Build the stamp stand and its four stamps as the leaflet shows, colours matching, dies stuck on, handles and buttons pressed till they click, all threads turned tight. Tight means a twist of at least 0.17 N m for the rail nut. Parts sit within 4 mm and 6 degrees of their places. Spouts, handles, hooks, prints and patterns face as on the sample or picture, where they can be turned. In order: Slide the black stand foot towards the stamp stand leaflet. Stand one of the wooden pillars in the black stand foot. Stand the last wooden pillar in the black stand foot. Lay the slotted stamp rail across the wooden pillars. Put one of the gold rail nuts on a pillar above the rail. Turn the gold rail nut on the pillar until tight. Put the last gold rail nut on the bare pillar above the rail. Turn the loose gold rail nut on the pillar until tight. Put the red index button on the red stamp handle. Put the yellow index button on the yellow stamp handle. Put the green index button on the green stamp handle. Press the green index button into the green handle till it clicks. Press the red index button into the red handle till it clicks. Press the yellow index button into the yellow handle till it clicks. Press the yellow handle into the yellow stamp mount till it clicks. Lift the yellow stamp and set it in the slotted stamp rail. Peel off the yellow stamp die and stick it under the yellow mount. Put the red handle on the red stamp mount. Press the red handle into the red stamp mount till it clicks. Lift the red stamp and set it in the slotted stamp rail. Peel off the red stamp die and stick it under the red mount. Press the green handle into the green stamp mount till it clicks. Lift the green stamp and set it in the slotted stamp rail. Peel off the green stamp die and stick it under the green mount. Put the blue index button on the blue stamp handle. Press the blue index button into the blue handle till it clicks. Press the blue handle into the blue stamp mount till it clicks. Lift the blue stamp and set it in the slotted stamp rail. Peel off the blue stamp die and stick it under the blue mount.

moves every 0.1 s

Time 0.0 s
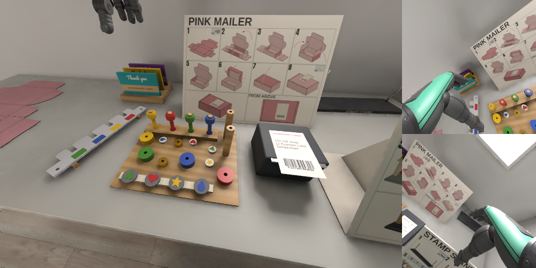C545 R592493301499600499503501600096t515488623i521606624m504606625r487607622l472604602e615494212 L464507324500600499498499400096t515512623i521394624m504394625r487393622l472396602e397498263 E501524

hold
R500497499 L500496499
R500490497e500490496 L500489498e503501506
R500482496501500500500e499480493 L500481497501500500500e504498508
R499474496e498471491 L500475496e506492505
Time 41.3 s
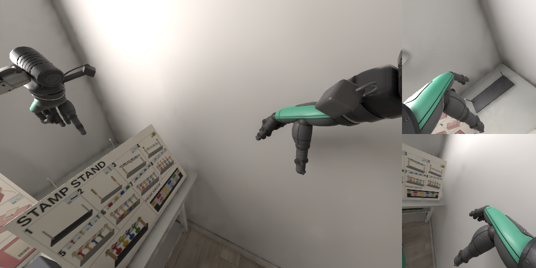C536 R542555308500600500464500593096t515488623i521606624m504606625r487607622l472604602e621528240 L391562345499600501587501450096t515512623i524394624m506393625r490460566l479461559e373533258 E509531

L535492482499506499500
L525495487499505499500
L516497492
L507499496500501500500
hold
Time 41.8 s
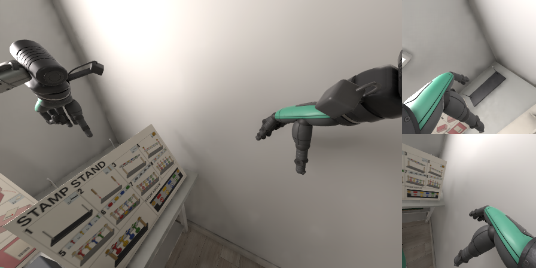C536 R542555308500600500464500593096t515488623i521606624m504606625r487607622l472604602e621528240 L400560340499600501584501445096t515512623i524394624m506393625r490460566l479461559e373533258 E509531

hold
hold
B498500505
B496501515
L500500499 B492502527
B489503537
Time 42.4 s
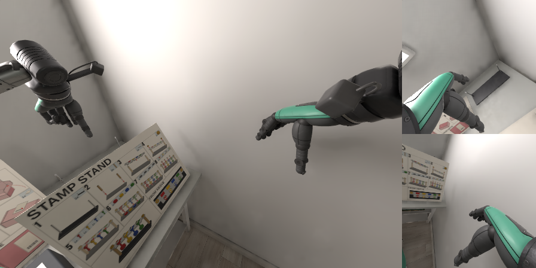C536 R542555308500600500464500593096t515488623i521606624m504606625r487607622l472604602e620528239 L400560340499600500584501445096t515512623i524394624m506393625r490460566l479461559e373533258 E509532

B486503546
B483503555
B480503563
B478503570
B477504576
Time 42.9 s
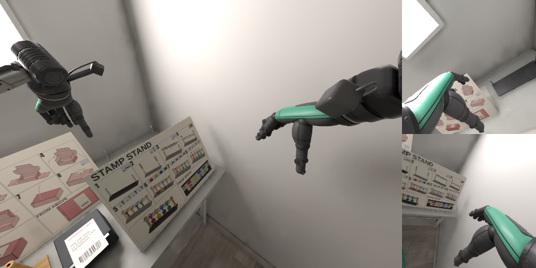C536 R542555308500600500464500593096t515488623i521606624m504606625r487607622l472604602e621528240 L400560340500600500584501445096t515512623i524394624m506393625r490460566l479461559e373533258 E509532

B476504580
B476504582
B475504582
B475504582
B475504580
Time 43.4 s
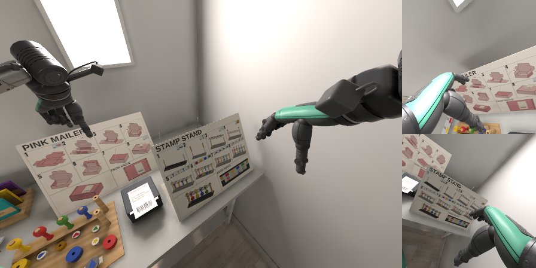C536 R542555308500600500464500593096t515488623i521606624m504606625r487607622l472604602e621528240 L400560340500600500584500445096t515512623i524394624m506393625r490460566l479461559e373533258 E509532

B477503577
B478503571
B481503565
B483504557
B486503548
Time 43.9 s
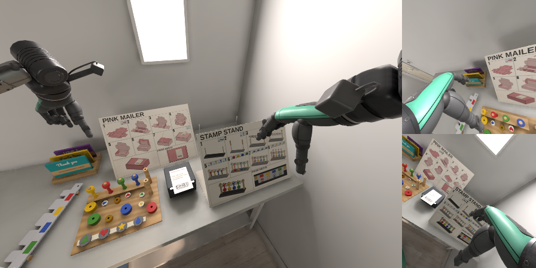C536 R542555308500600500464500593096t515488623i521606624m504606625r487607622l472604602e621528240 L400560340500600501584501445096t515512623i524394624m506393625r490460566l479461559e373533258 E509531

B488502539
B491502529
B495502518
B498500508
B501498507
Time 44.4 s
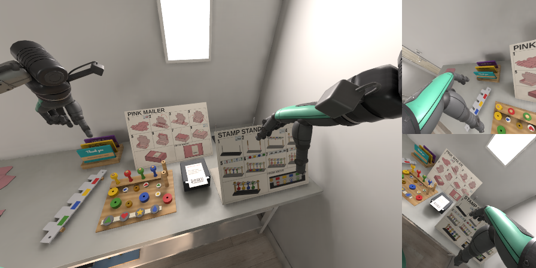C536 R542555308500600500464500593096t515488623i521606624m504606625r487607622l472604602e621528240 L400560340500600501584501445096t515512623i524394624m506393625r490460566l479461559e373533258 E509531

B503497515
B506495528
B508492539
B510490549
B512489558
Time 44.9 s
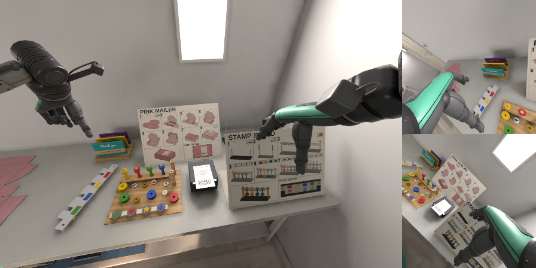C536 R542555308500600500464500593096t515488623i521606624m504606625r487607622l472604602e621528240 L400560340500600501584501445096t515512623i524394624m506393625r490460566l479461559e373533258 E509531

B514488566
B515486572
B516485577
B517485580
B517485582
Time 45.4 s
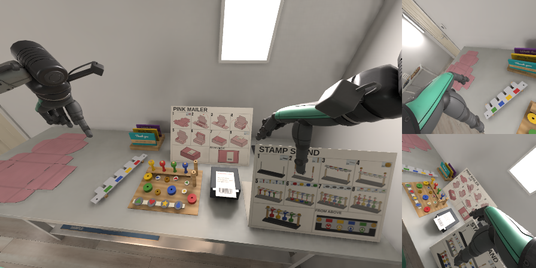C536 R542555308500600500464500593096t515488623i521606624m504606625r487607622l472604602e621528240 L400560340500600501584501445096t515512623i524394624m506393625r490460566l479461559e373533258 E509531

B517485582
B517485580
B516485577
B515486572
B514488565
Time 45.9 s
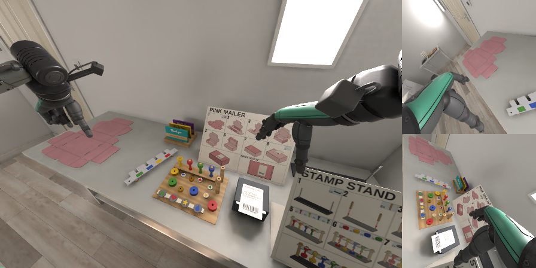C536 R542555308500600500464500593096t515488623i521606624m504606625r487607622l472604602e620528240 L400560340500600501584501445096t515512623i524394624m506393625r490460566l479461559e373533258 E509532

B512489557
B510491548
B507493538
B505495527
B503496516
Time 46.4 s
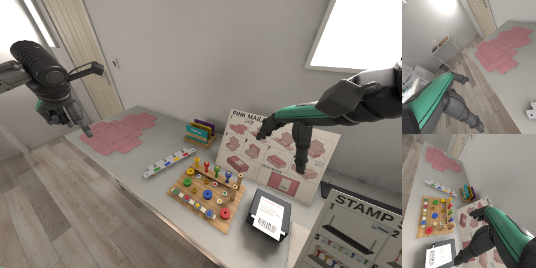C536 R542555308500600500464500593096t515488623i521606624m504606625r487607622l472604602e621528240 L400560340500600501584501445096t515512623i524394624m506393625r490460566l479461559e373533258 E509532

hold
hold
hold
hold
hold
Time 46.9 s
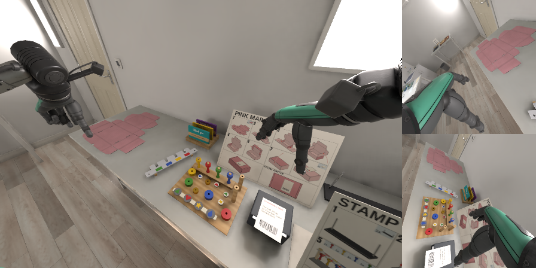C536 R542555308500600500464500593096t515488623i521606624m504606625r487607622l472604602e621528240 L400560340500600501584501445096t515512623i524394624m506393625r490460566l479461559e373533258 E509531

Re499492497
Re500484492
Re499484493
Re499484492
R499499500e498483493
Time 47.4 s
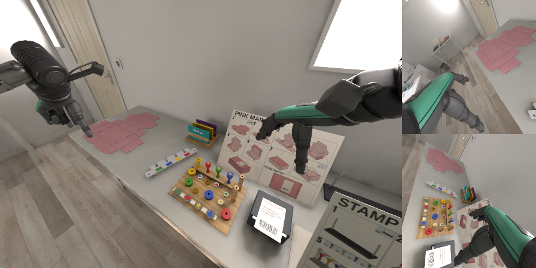C536 R542555308500600500464500593096t515488623i521606624m504606625r487607622l472604602e620522237 L400560340500600501584501445096t515512623i524394624m506393625r490460566l479461559e373533258 E509531

Re498484493
Re498485493
R500500499e496482492
Re496483492
Re495482492
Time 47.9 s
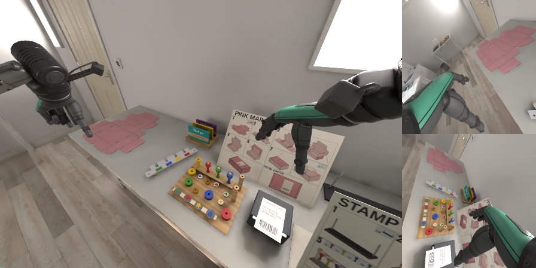C536 R542555308500600500464500593096t515488623i521606624m504606625r487607622l472604602e619513233 L400560340500600501584501445096t515512623i524394624m506393625r490460566l479461559e373533258 E509531

R499500500e495483493
Re496488495
R500500500
hold
hold
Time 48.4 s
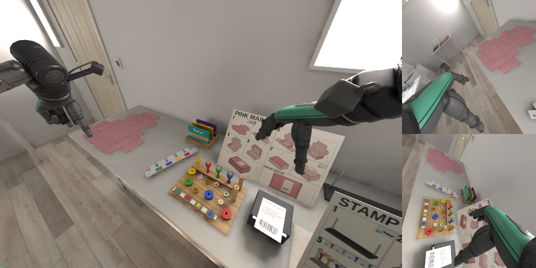C536 R542555308500600500464500593096t515488623i521606624m504606625r487607622l472604602e617508231 L400560340500600501584501445096t515512623i524394624m506393625r490460566l479461559e373533258 E509531

hold
Ri499500500m500491500r500498500
Ri497500500m500470494r500475500l501490505
Ri495500500m501448474r501445484l504460505
Ri495500500m502451454r502442458l507438483
Rm502472458r502464448l506450456
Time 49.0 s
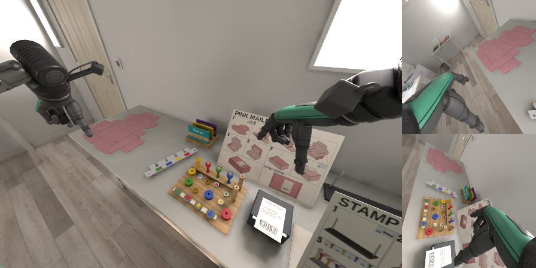C536 R542555308500600500464500593073t515488623i516605624m505547589r489544592l478548597e617508231 L400560340500600501584501445096t515512623i524394624m506393625r490460566l479461559e373533258 E509531

Rr501489463l503478457
Rr501499485l500499478
Rl500500494
Rr500500499l501500498
Rl501500498
hold
Rl500500498
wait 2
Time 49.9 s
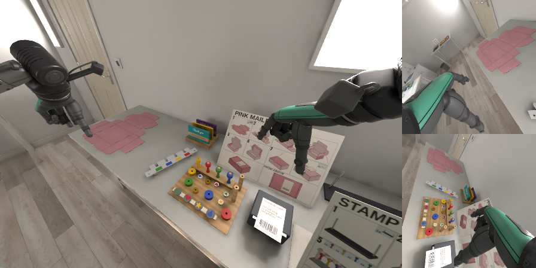C536 R542555308500600500464500593072t515488623i515605624m506544575r490540566l479539560e617508231 L400560340500600501584501445096t515512623i524394624m506393625r490460566l479461559e373533258 E509531

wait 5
R499505501500501500500t500505502i500489502
R497512504500504500500t500511502i500483500e499501508
R494523507499508500500t500511501i500485496e497502517
R491533511499512500500t500511500i500489489e496505526
R489541514500514500500t500509495i501489484e490501532
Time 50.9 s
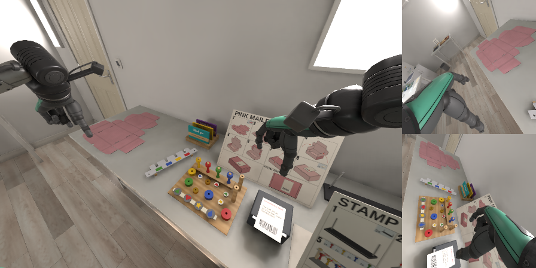C536 R540564311500600499474501597049t515501625i515585620m506544575r490540566l479539560e616509238 L400560340500600501584501445096t515512623i524394624m506393625r490460566l479461559e373533258 E509531

R487546515500516501500t500510489i501489488
R487548515500517501500t500511483i501490494
R487548515500517500500t500510487i500497499
R488547515500517500500t501511493i501496500e471504544
R488546515500517500500t500502500i501496499m500500499l500501499
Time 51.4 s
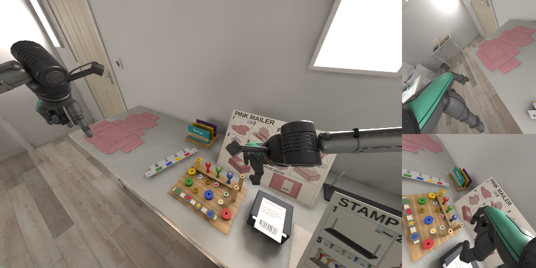C536 R533589319500600499504501600025t516518608i517573608m506544575r490540566l479539560e605510259 L400560340500600501584501445096t515512623i524394624m506393625r490460566l479461559e373533258 E509531

R491541512500514500500t501512497i503484494m500500497r500501498l500501498
R493536509501510500500t501503499i500499500m500499500r501500500l500500499
R496531505501506500500m500500501r500500501
R498527502t500498500i499505502r500500501e490511513
R500520500500501500500i500503501l500500501
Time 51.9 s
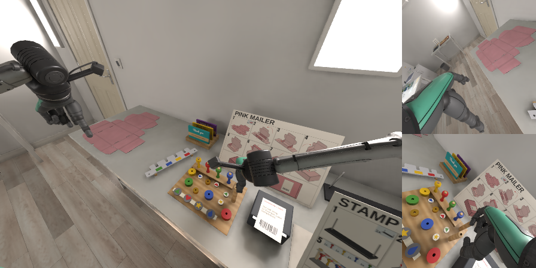C536 R530608323500600500520500598018t517523607i517569607m506544574r490540566l478539559e595517272 L400560340500600501584501445096t515512623i524394624m506393625r490460566l479461559e373533258 E509531

R500513500t500501500i500501500
hold
R500502500
Rl501500500
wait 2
R501505500
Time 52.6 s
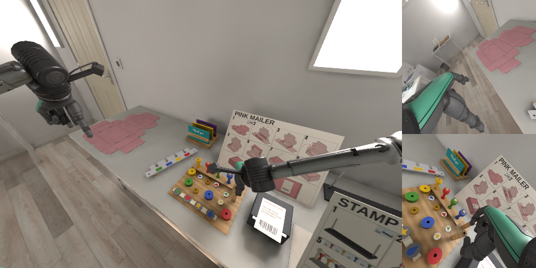C536 R530611324500600500520500598017t517524607i517569607m506544574r490540566l479539560e595519274 L400560340500600501584501445096t515512623i524394624m506393625r490460566l479461559e373533258 E509531

R502511500e503513502
R503517500500501499500e503522503
R503518501
R501515501
R500511500501500500500
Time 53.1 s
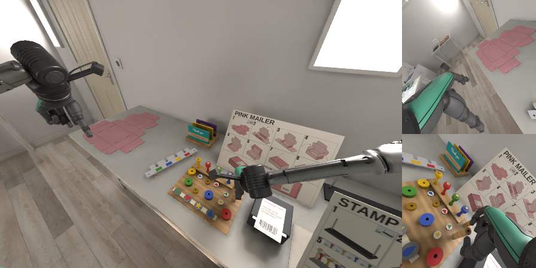C536 R531619324501600500521500598017t517524607i517569607m506544574r490540566l479539560e595527275 L400560340500600501584501445096t515512623i524394624m506393625r490460566l479461559e373533258 E509531

R500506499
R500502499
hold
hold
Rt500503500i500497500
Rt500505500i500495500
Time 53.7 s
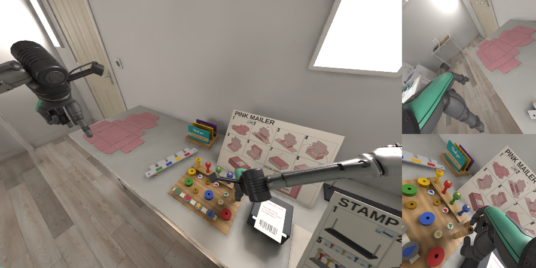C536 R531621324501600500521500598015t517526607i517568607m506544574r490540566l479539560e595528275 L400560340500600501584501445096t515512623i524394624m506393625r490460566l479461559e373533258 E509531

hold
Ri500495500
Ri500495500
Rt501502500i501495500
Rt501503500i501495500
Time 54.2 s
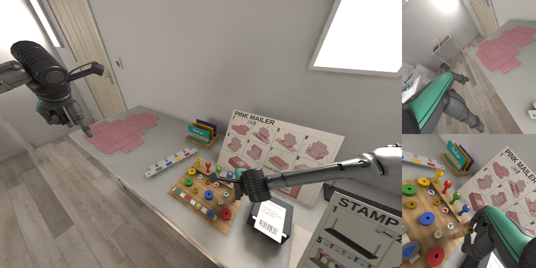C536 R531621324501600500521500598007t518530607i518561608m506544574r490540566l479539560e595528276 L400560340500600501584501445096t515512623i524394624m506393625r490460566l479461559e373533258 E509531

Rt500503500i500495500
Rt500500499i500499499
Rt500502498i500497498m500500497r500500498l500500498
Rr500500497
Rt501504498i501496498m500500497r500500497l501500497
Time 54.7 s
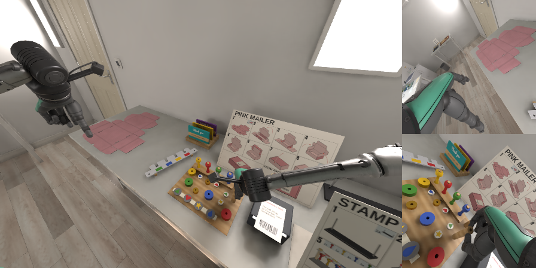C536 R531621324501600500521500598005t518532606i518559608m506544572r490540564l479539558e595528275 L400560340500600501584501445096t515512623i524394624m506393625r490460566l479461559e373533258 E509531

Rt500503499m500500497r500500497
Rm500500497r500500497l501500497
Rm500500497r500500497
R500499500m500500497r500500497l500500498
R500493500
